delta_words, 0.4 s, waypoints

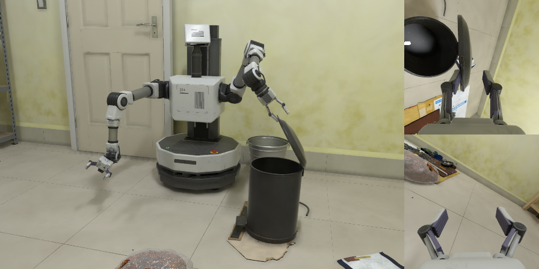R -536 667 1748, -17 8 -98, -86 -50 11, 96. L 364 336 1633, 64 76 -7, 76 -64 -9, 48. Camera 930, 0 25 97, 100 -1 0

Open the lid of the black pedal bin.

R right 0 tipaway 0 L right 98 up 18 near 10 tipleft 2 close 2
